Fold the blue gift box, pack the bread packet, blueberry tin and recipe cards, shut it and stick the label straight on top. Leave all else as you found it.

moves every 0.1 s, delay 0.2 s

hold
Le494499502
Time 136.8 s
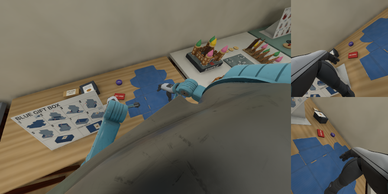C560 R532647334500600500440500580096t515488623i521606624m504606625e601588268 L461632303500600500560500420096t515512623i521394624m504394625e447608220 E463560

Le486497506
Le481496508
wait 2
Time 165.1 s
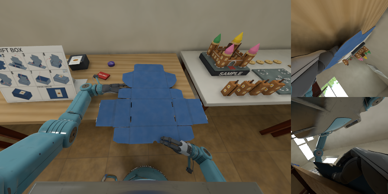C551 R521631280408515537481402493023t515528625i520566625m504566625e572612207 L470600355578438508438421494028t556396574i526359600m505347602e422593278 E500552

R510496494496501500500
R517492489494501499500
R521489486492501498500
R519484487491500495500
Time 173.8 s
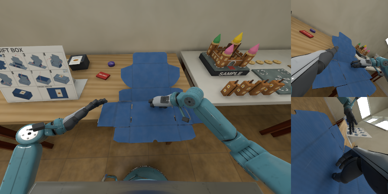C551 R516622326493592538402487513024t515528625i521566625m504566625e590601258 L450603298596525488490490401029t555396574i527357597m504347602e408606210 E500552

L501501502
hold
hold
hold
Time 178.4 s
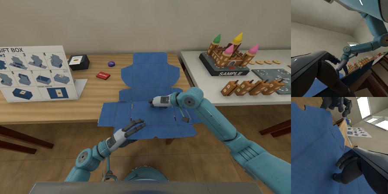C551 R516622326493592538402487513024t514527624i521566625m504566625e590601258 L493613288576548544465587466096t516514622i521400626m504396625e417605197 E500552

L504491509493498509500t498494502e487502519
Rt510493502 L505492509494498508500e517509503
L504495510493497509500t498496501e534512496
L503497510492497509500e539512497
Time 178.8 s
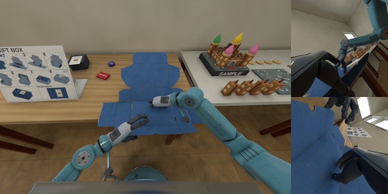C551 R516622326493592538402487513023t513528624i521566625m504566625e590601258 L495611290566564539453576454096t516511624i521400626m504396625e410606205 E500552

L504499513489496512500t499496501e541514508
L507504521484492519500e545518530
L508505526480488524500e542518551
L504502524479486525500t499497501e532514565
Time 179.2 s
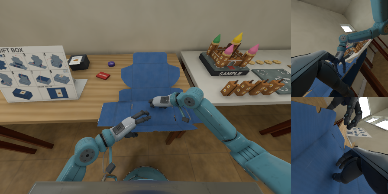C551 R516622326493592538402487513023t514528624i521566625m504566625e590601259 L496611294554578532445561443096t515510624i521400626m504396625e427612209 E500552

Rt510492502 L499501519479485523500e522506572
L497504518480485522500e514499574
L498507519481485520500e511492571
L498508518483486518500t499498501e509487562
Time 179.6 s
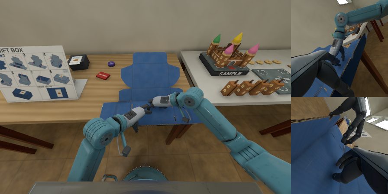C551 R516622326493592538402487513023t513528624i521566625m504566625e590601258 L497612300523596517443527422096t515510624i521400626m504396625e436615228 E500552

L499508515486487515500e507485551
L499506513489490512500e505486539
L500506510491492508500e504489528
L500508507494494505500t501497501e501493517
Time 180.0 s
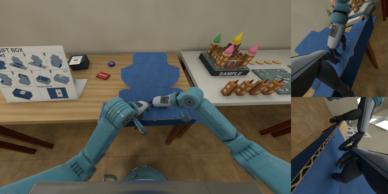C551 R516622326493592538402487513023t513528625i521566625m504566625e590601258 L495615306495600494458493409096t514510624i521400626m504396625e440609257 E500552

L500512504496496504500e497496508
Rt510491501 L499515501t502498501e493499502
L499516500e490500499
L499518499e488502497
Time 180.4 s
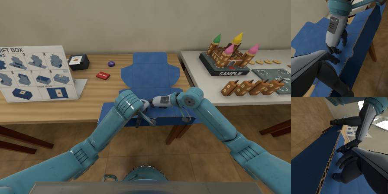C551 R516622326493592538402487513023t514528625i521566625m504566625e590601258 L495618307489599487465484408096t514510624i521400626m504396625e440607261 E500552

L499515499e489501498
L498517498e489500499
R501517500 L498517498i500495498m501499501e492500500
Rt511492502 Li501494498
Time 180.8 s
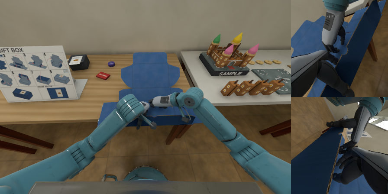C551 R516622326493592538402487513024t513528624i521566625m504566625e590601259 L495621307490599489466486407096t515509624i521400626m503397624e437607262 E500552

Lm502498502
Lt500501500i501493498
Lm502498503
Li501494498
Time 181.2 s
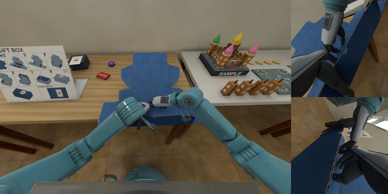C551 R516622327493592538402487513024t513527624i521566625m504566625e590601259 L496622307491599492466489407096t516509624i521399626m503396624e435607262 E500552

Li501497499m503498503
Rt512493502 L497516500t499500500i500501501
Li500503501
Lm503497502
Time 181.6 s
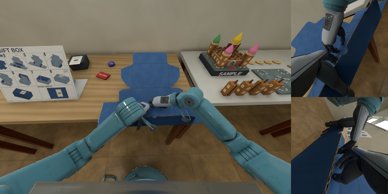C551 R516622327493592538402487513024t513528624i521566625m504566625e590601259 L496621307491599493466490407096t516511624i522394624m503397625e434607262 E500552

Lm503496503
hold
Lm504495502
R501502502498500501500t513488502i500504500m500504500
R503501501497500501500t513487502 Lt499499500
R506495499498501502500t511486501i500506500m500505500 Lm504494501
R512483497500503501500t506482499i500509500m500509500 Lm503493501
